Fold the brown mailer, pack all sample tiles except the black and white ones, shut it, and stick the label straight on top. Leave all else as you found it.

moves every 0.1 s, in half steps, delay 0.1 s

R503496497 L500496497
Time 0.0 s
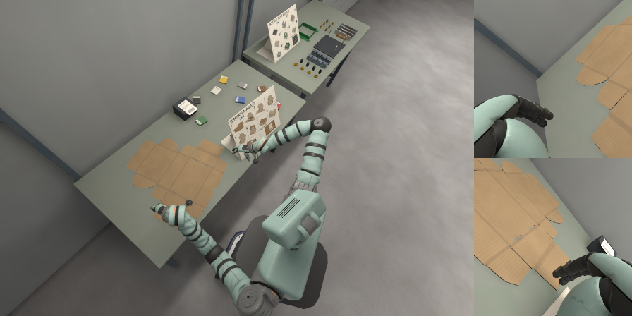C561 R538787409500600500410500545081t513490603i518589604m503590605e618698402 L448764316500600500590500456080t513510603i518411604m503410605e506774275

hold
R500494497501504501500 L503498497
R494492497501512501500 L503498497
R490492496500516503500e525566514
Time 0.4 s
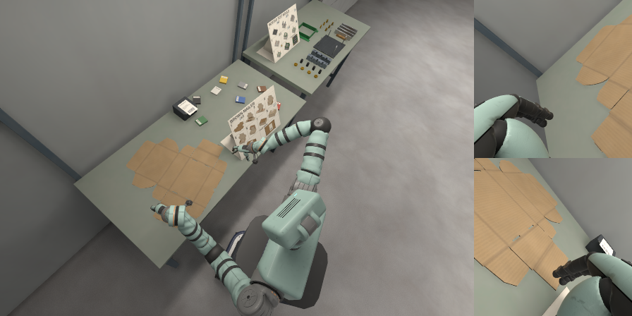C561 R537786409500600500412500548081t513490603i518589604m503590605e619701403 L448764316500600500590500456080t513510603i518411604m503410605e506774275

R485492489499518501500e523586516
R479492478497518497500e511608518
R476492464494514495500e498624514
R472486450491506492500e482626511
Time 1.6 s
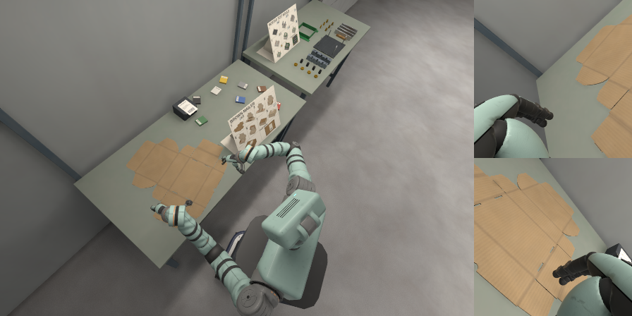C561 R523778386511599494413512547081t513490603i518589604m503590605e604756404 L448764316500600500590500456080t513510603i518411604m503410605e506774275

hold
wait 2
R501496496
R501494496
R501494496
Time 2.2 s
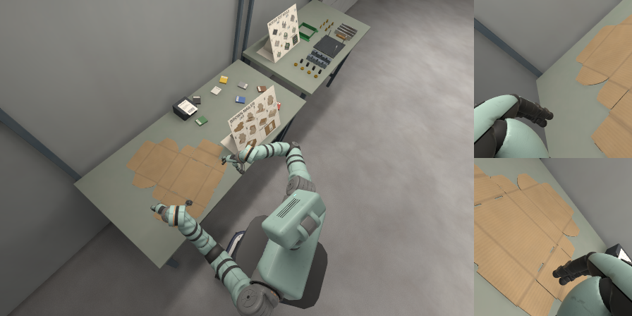C561 R523778386511599494413512547081t513490603i518589604m503590605e604756405 L448764316500600500590500456080t513510603i518411604m503410605e506774275

hold
hold
R501500499500498500500e503488506 L500500497e491504492
R500512497e510446525 L500514497e472520474
R500530497e509422535 L500532497e451540461
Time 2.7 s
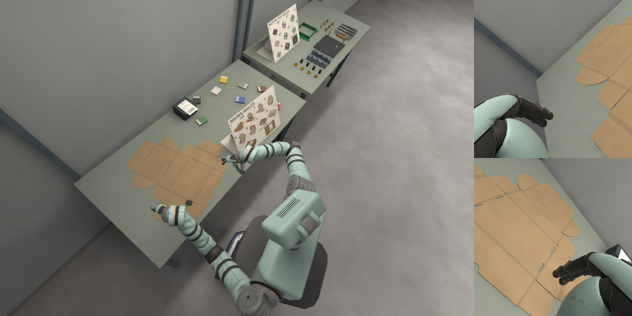C561 R523779386511599494412512547081t513490603i518589604m503590605e605750407 L448765316500600500590500456080t513510603i518411604m503410605e504776272

R500540497e503434530 L499544499e443550459
R499538499e498452520 L497540497501500499500e450548471
R501526499e498462511 L501526496e471538496
R504508498e497464506 Le492522509
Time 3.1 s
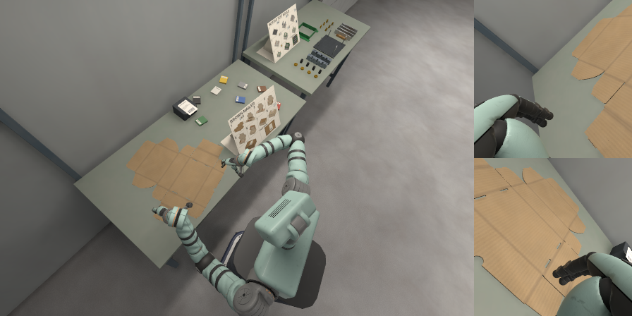C561 R523788386511599494413513547081t513490603i518589604m503590605e605739412 L447775316500600499590499456080t513510603i518411604m503410605e494787267

Re499476501 L506492497
hold
hold
R500498497
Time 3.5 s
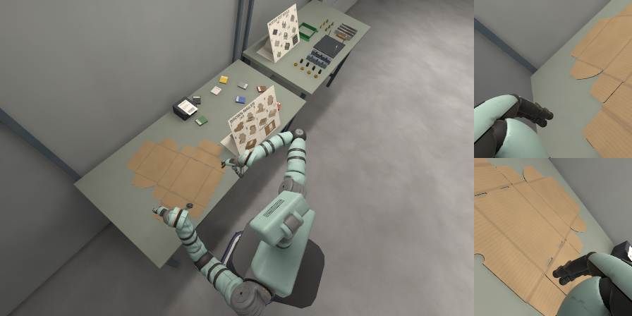C561 R523788386511599494412512547081t513490603i518589604m503590605e605735412 L448774316500600500590500456080t513510603i518411604m503410605e495788268

hold
L502500504500502500500
L505502524500508500500
L508510553500518500500e467480483
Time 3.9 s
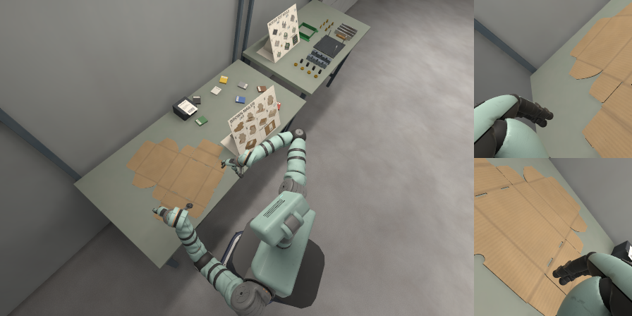C561 R523789386511599494412512547081t513490603i518589604m503590605e605735412 L448775318500600500589499454080t513510603i518411604m503410605e494787268

L509526579497526497500e446468473
L504550585495526493500e436456469
L488574570495520490500e433448463
L464586540495512487500e434442459
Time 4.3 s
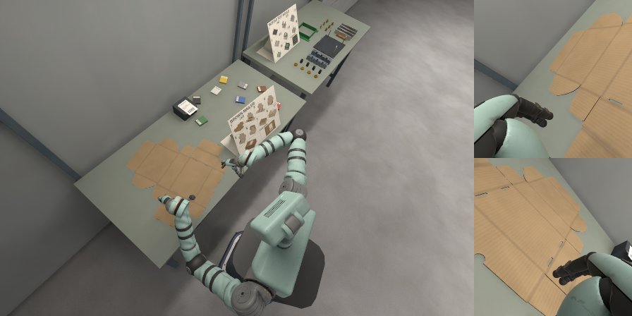C561 R523789386511599494412512547081t513490603i518589604m503590605e605735412 L449784335503600495580494440080t513510603i518411604m503410605e481778262

L438586506497500489500e441442457
L421574479500492494500e453446460
L421552465503488497500e466456466
L439526469504490498500e478470477
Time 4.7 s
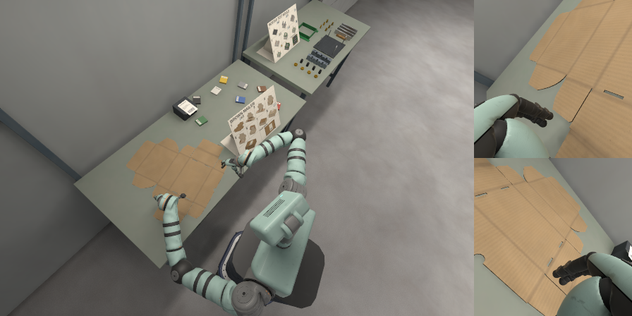C561 R523789386511599494412512547081t513490603i518589604m503590605e605735412 L435802336510599491580487441080t513510603i518411604m503410605e471766254

L471510481504494501500e491486489
L493500493e498496496
hold
hold
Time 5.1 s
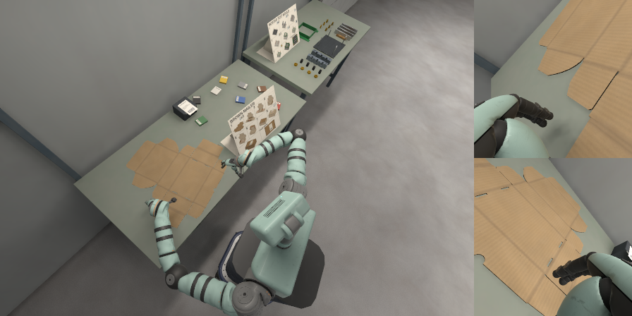C561 R523789386511599494412512547081t513490603i518589604m503590605e605735412 L429805333510599493582488444080t513510603i518411604m503410605e469764252

hold
hold
hold
L503494494
hold
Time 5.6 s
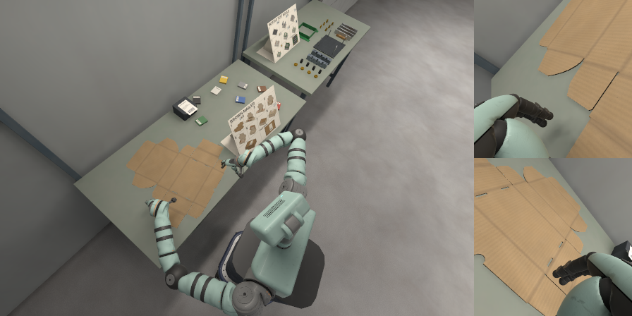C561 R523789386511599494412512547081t513490603i518589604m503590605e605735412 L429805333510599493582488444080t513510603i518411604m503410605e469764252

hold
hold
R472506531500504500500
R443516565500508500500
R435520577500510500500
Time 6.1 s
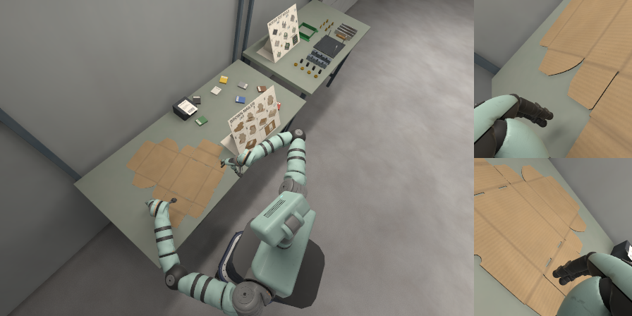C561 R519790391511599493414513549081t513490603i518589604m503590605e602740413 L429804332510599493582488444080t513510603i518411604m503410605e469764252

R434520578501510501500
R433520577501508501500
R433518574503506500500
R431520572504506501500
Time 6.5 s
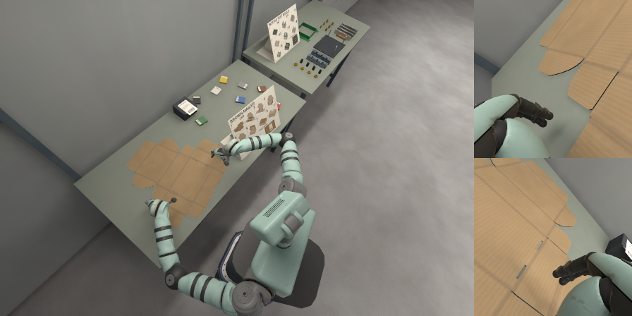C561 R503795409511599492417514554081t513490603i518589604m503590605e590750412 L429804333510599493582488444080t513510603i518411604m503410605e469764252

R431520572
R430522571
R428522570
R427522571
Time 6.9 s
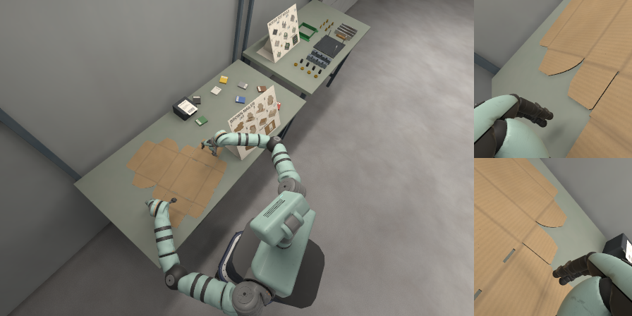C561 R488801425511599492418514556081t513490603i518589604m503590605e574757409 L429804332510599493582488444080t513510603i518411604m503410605e469764252

R432520565
R461510537
R489500509
hold
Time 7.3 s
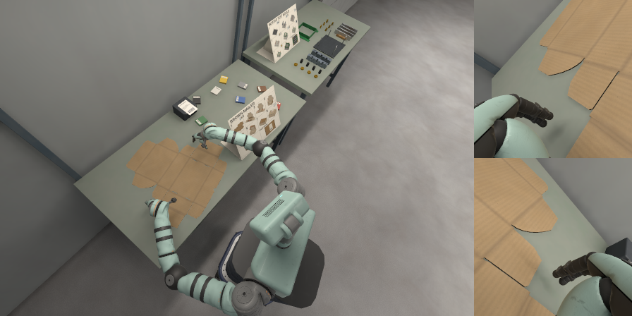C561 R476805437511599492418513556081t513490603i518589604m503590605e562758405 L429805333510599493582488444080t513510603i518411604m503410605e469764252

hold
hold
hold
R503516494 L505518494
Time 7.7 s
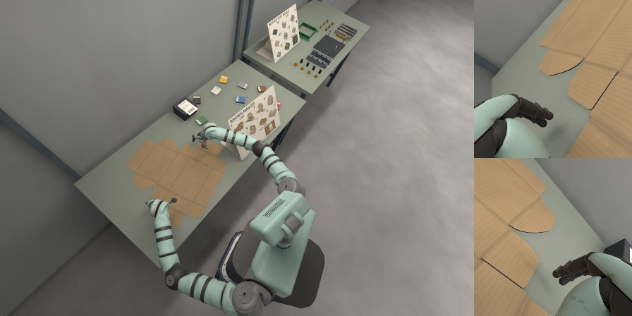C561 R476805437510599493418512556081t513490603i518589604m503590605e562758405 L429804332510599493582488444080t513510603i518411604m503410605e469764252

R505536494 L508538491
R505536494 L510538492
R505528491 L510530492
R505520491 L510520492
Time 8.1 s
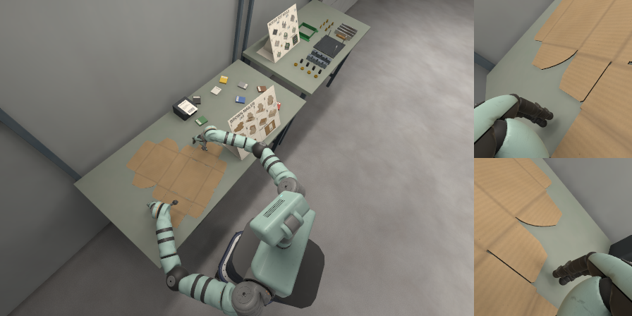C561 R477812436510599493418512556081t513490603i518589604m503590605e563762404 L430812331510599493582488444080t513510603i518411604m503410605e471769250

R505514494 L511514494
R504506496 L507506495
L503506497499500499500
Lm501503501
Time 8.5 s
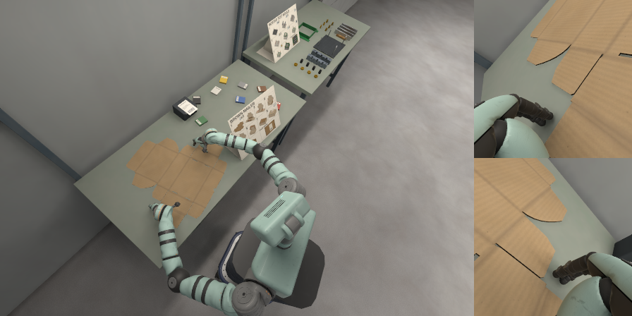C561 R477814435509599494418511556081t513490603i518589604m503591605e563763404 L432814331509599494582489444080t513510603i518411604m503408604e471770250

Rm500498501 Lm501504501
R503504494m500498501 L503504497
R510502480m500497501 L512504490m501504502
R521502462 L519504479498502496500m501505502
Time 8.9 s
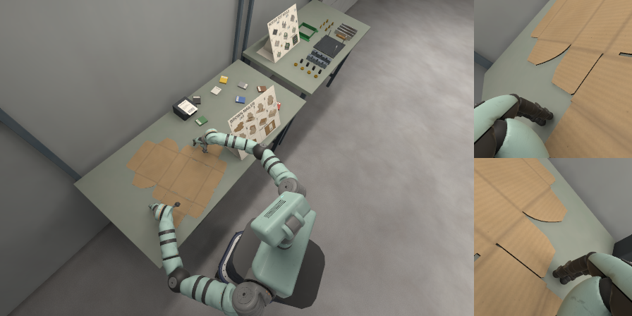C561 R478815434509599494418511556081t513490603i518589604m502593604e565763404 L432814331509599494582489444080t513510603i518411604m503407604e471771249

R531502445497498497500m502495502 L517504464498506496500m500507502
R538502435497496497500m502494502 L512504451498508496500m500509503
R538502432m501494502 L510504444498508496500m499509502
R538502432496496496500m501493502 L507504444498508496500m499509502
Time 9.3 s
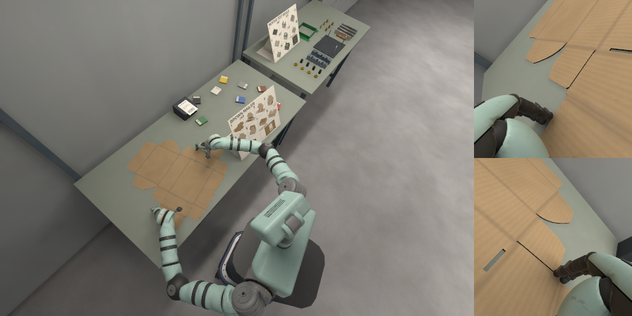C561 R484815423509600495417510555081t513490603i518590604m504592605e575765407 L435814323508599494579490440080t513510603i518410604m505408605e471773238

R538502432496496496500 L506504443496508496500
R538504432497496497500 L506504443496508496500
R538504432497496497500i500499501m501494501 L507506444498508496500
R541502432496496496500m501494501 L507506444498508496500m498505501
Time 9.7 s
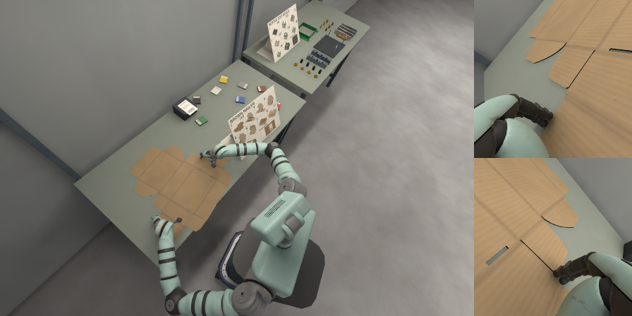C561 R492814409508600495416510553081t513490603i518590604m503591606e583765408 L436814311508599493575490435080t513510603i518410604m504412605e471773226

R539502430497496494500m501494501 L507506444496508496500
R538504432497496494500 L507504444496508496500
R538504432496496496500 L505504445498508496500m499504501
R539504433497496497500 L506504446498508496500
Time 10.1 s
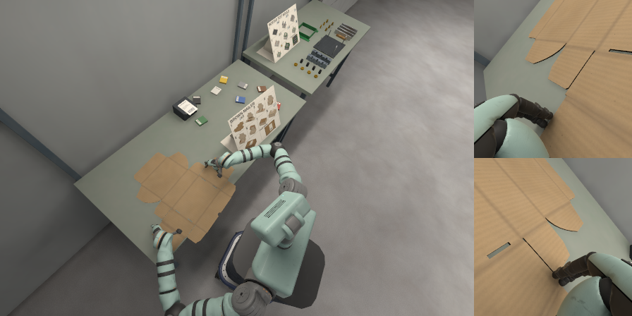C561 R500814394509599495415510551081t513489603i518587605m503588606e588765408 L438814300507599492571489430080t513510603i518410604m503412605e472773214

R536504440498496496500i501502499m501497500 L506504449497506497500m499503501
R532502448497496494500 L506504454497506497500
R525502458496496496500m501498500 L505504464m499502501
R517502470497496497500i500503499 L505504474497502497500
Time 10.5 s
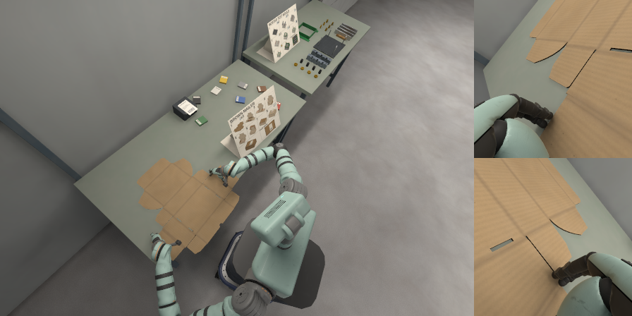C561 R507814382510599495413511549081t513489603i518587605m504587605e590766408 L439814290507599492567490427080t513511603i518410604m503411605e475771205

R511502483i500504499m501500501 L504504484497502497500
hold
R503502497i500503499 Lm500504501
Rm501499501
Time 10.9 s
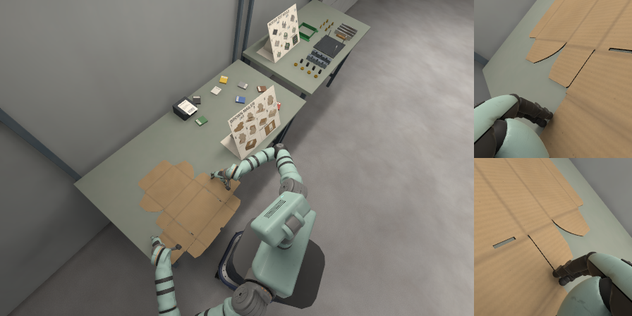C561 R509814380510599495413511548081t513489603i518591604m504589605e591766408 L439814288507599492566489426080t513511603i518410604m503410605e475770204

R503502497
R510502492 L501500496
R514502488i500498501 L504496496i500501500
R511496491m501498501 L504490496
R507486495m501497501 L503480497
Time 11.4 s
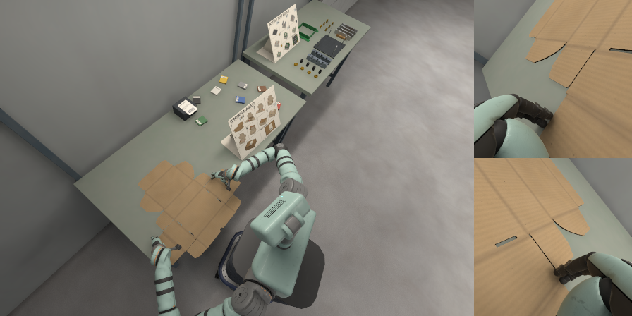C561 R511814378510599495413511548081t513489603i518591604m504591605e592766408 L440814288508599491566489426080t513511603i518411604m503412606e475770203

R503470497m500497500 L501468499499500499500m500499499
R501456499 L503464500m500497499
R503468500m499501499 L501474499
hold
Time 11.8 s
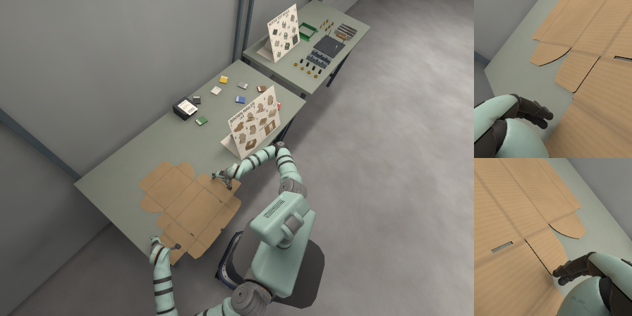C561 R511808378510599494413512547081t513490603i518590604m504588605e591762409 L440808288508599491566488426080t513511603i518411604m503412606e473766203

hold
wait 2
L503498500
L501498501
L501498501
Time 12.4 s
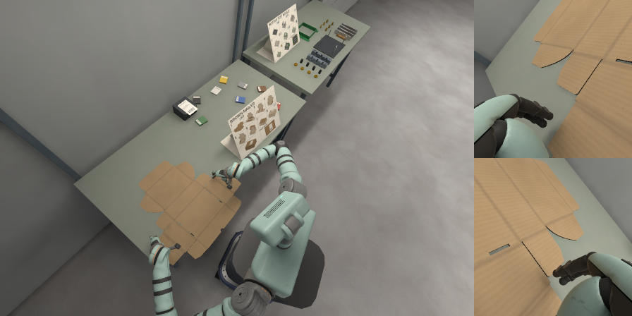C561 R511807378511599494413512547081t513489603i518590604m503590605e591762409 L440807288508599491566487426080t513511603i518411604m503411605e473766204

hold
hold
B500503495
B499510481
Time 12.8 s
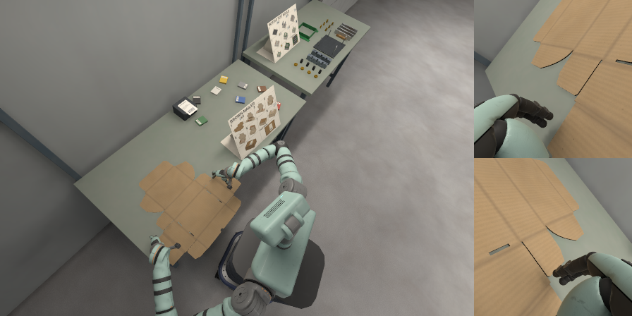C561 R512808378511599494413512548081t513489603i518590604m503590605e591762409 L440808288508599490566487426080t513511603i518411604m503411605e472766204

B498519464
B498525451
R499494492 B499527447
B499524453
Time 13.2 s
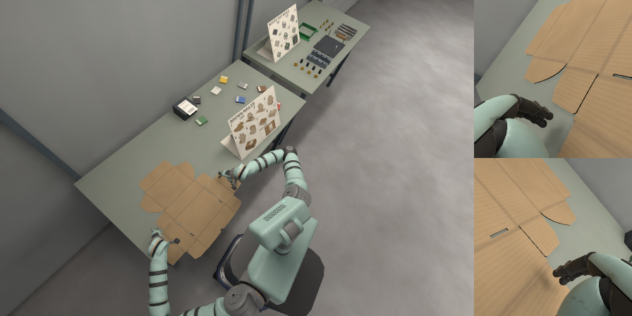C561 R522807377510599493420512559081t513489603i518590604m503590605e605762397 L439807298507599490555488417080t513511603i518411604m503411605e460766210

B498517467
B499508485
hold
hold
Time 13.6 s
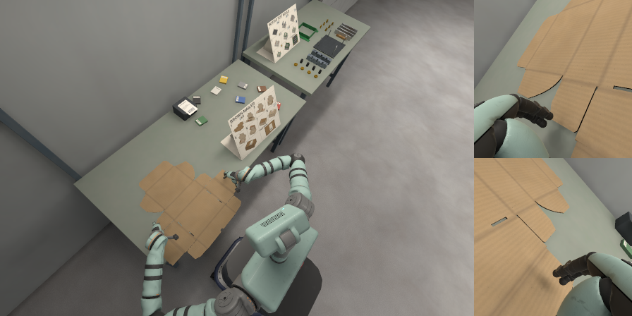C561 R526807376509599492424512564081t513489603i518590604m503590605e611762391 L438808302506599489550487414080t513511603i518411604m503411605e454766214

hold
hold
hold
E509498
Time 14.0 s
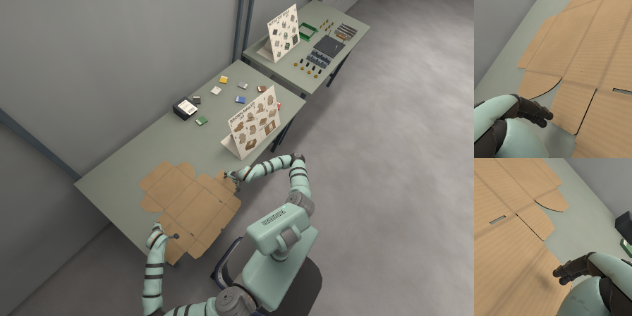C561 R526807377509599492424512564081t513489603i518590604m503590605e611762391 L438808302506599489550487414080t513511603i518411604m503411605e454766213

E532494
E560488
E577484
E573485
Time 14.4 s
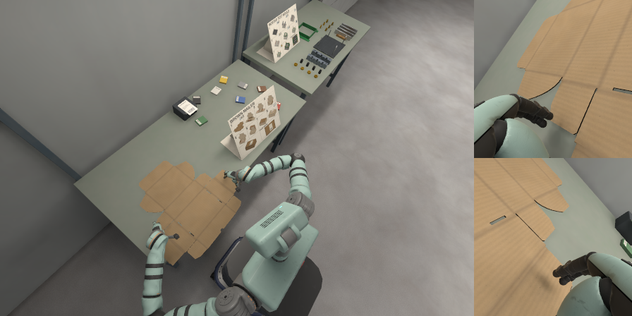C561 R526808377509599492424512564081t513489603i518590604m503590605e611762391 L438808303506599489550487414080t513511603i518411604m503411605e454766213

E549490
hold
hold
hold
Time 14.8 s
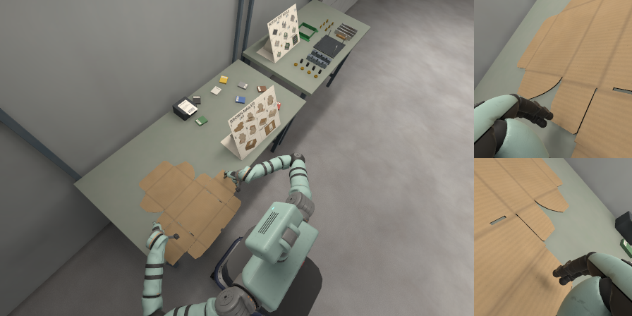C561 R526807377509599492424512564081t513489603i518590604m503590605e611762391 L438808303506599489550487414080t513511603i518411604m503411605e454766213

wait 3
Li500501501
Lt515493502i501496499m500497500
Lt540467498i502483491m500486497
Lt550442483i503476485m501476493
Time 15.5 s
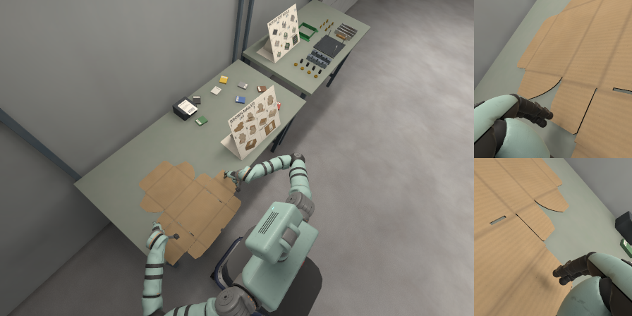C561 R526807377509599492424512564081t513489603i518590604m503590605e611762391 L438808303506599489550487414080t529502605i519406602m503406605e454766213

Lt532425466i504472478m501471487
Lt498430461i503480482m501478487
Lt482454473i502491490m500489492
Lt487479487i501497497m500492492
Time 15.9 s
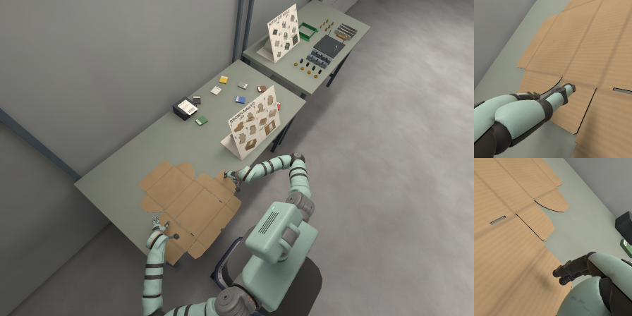C561 R526807377509599492424512564081t513489603i518590604m503590605e611762391 L438808303506599489550487414029t557421567i522381584m504377591e454766213

Lt492492494i500499499
R501498494500498500500 L499498498t495497498i500499499
R497498480501484502500 L490500497504508502500i500499499
R491498462502470503500 L482504496511514504500i500499499m500499499
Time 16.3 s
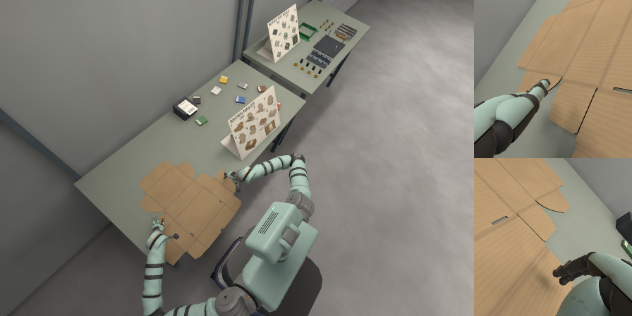C561 R526808375509599493421512560081t513489603i518590604m503590605e611762391 L437808303506599490548489413024t547413562i522381583m504372586e455767213

R489498453502464503500 L479506496511516504500
R489498453502464503500 L476504496511516504500i500499499
R488498456502464503500 L476504496511516504500i500499499
R488498456501464504500 L476506496512518506500
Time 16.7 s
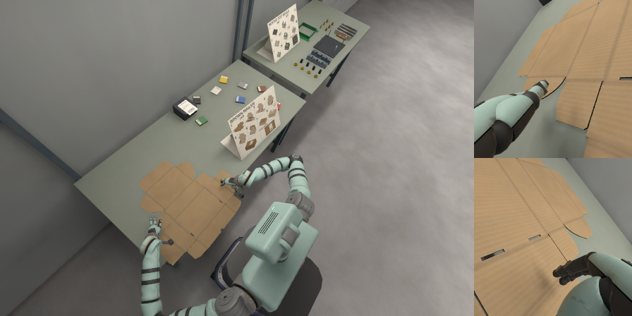C561 R523808365509600498407509536081t513489603i518590604m503590605e608765391 L432810302502600498537497407025t547413562i522379582m504371586e456768210

R490498455501464504500 L476506496512518506500
R489498453502464503500 L478504497511516504500
R490500455502464503500 L478506497511516504500
R490500455501464504500 L476506496511516504500
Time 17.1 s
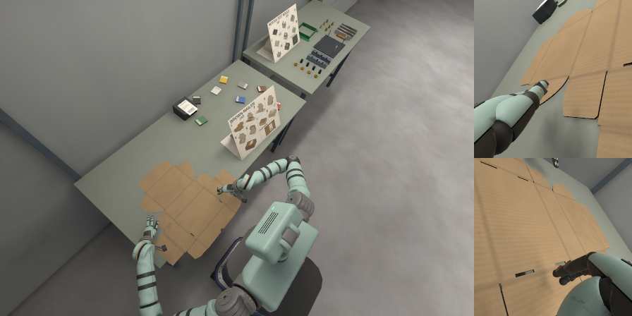C561 R520808355506600502401506508081t513489603i518590604m503590605e605768390 L426812302499600507524507403025t547413562i522379581m504371586e457770208

R490498455501464504500 L476506496511516504500
R490498455502464503500 L478506497511516504500
R490500455502464503500 L476506496511516504500
R488498456501464504500 L476506496511516507500
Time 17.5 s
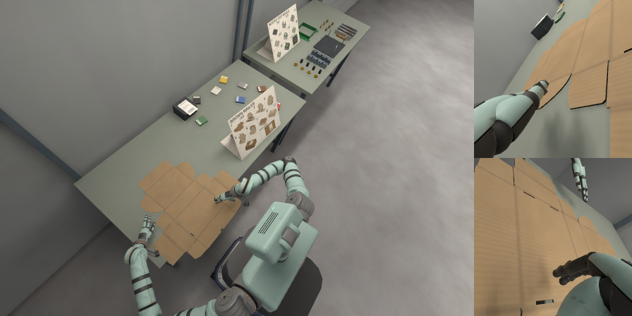C561 R518809345502600505402503480081t513489603i518590604m503590605e600770389 L420814301497599515511516402025t547413562i522379581m504371586e458772208

R488498456501464504500 L478506497511516507500
R490500455502464503500 L478506497511518504500
R490498455502464503500 L478506497511518504500
R490498455500464503500 L478506497511516504500
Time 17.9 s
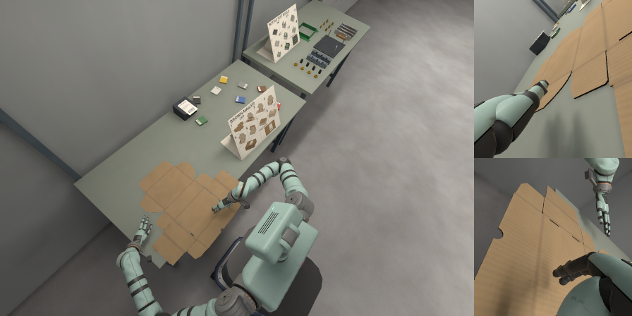C561 R515809335498600507411501454081t513489603i518590604m503590605e593772388 L415816301496597524497524403025t547413562i522379581m504371586e459775212

R491498456500464503500 L478510502509516505500
R491500456502464503500 L481514508509514505500
R488500456502464503500 L489518516508510504500
R491504459502466503500e466514486 L497520522504506502500
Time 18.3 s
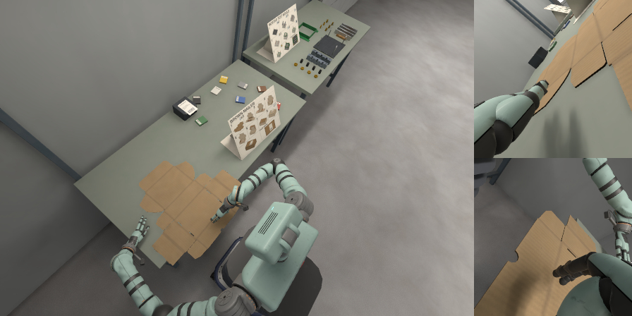C561 R512809325494600507428501431081t513489603i518590604m503590605e585773387 L410819303497595532486531406025t547413562i522379581m504371586e460778219

R495520471500476503500e484524482 L501520524
R498534484500488503500 L506516524
R504532492505496506500 L507508515
R505524496507500509500
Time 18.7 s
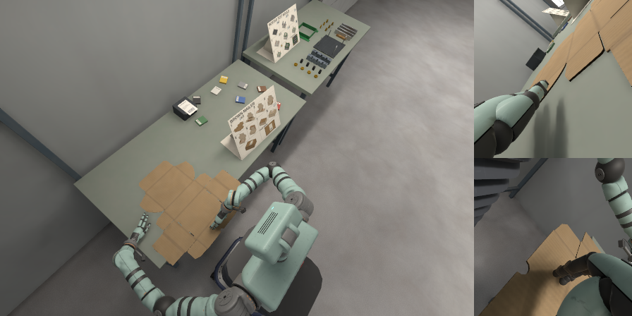C561 R510816321490599508437500423081t513489603i518590604m503590605e583779383 L411824308497595532485531406025t547413562i522379581m504371586e460780225

R505520496509500511500 L503496500
R503518498509500511500 L502498503
R503512500505500506500m501500501 L506500528
L510504555
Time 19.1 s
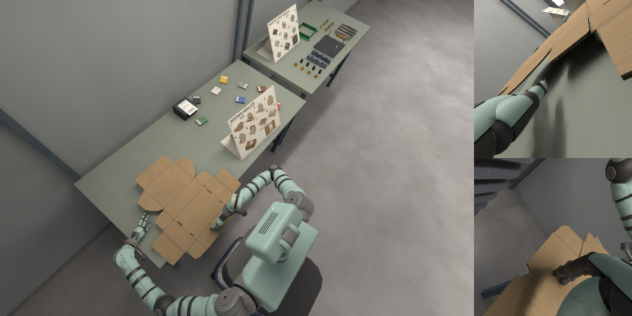C561 R511820321483598513437499423081t513489603i518590604m503590605e587783381 L411824311497595532485531406025t547413562i522379581m504371586e460780228

L512504564
L514502563
L513500556
Rm500499500 L511498550
